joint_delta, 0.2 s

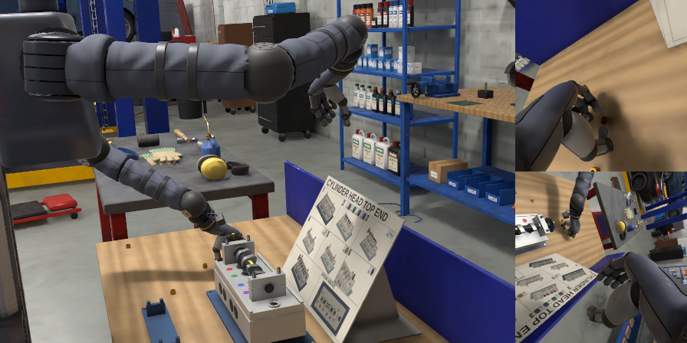R joints 84 26 -75 68 109 -70 -82, 640 -50 1234, 37 12 -92, -38 92 -4, 44, tips 15 17 124, 21 76 126, 4 76 125, -12 77 122, -27 78 110. L joints 12 39 -48 78 -1 -44 75, 478 323 790, 0 0 -100, -94 -35 1, 13, tips 17 -27 107, 17 -67 108, 6 -43 74, -10 -40 66, -21 -39 59. Torso joints 901. Base. Camera 53 -1274 1452, 30 92 -23, 95 -32 -5

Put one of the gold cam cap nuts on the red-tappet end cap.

R500500500500500500500499t500500500i500501500m500501500r500499500l500500500 L500489499475490520501494t501496500i501505500m500500500r500500500l500500500 B500500500
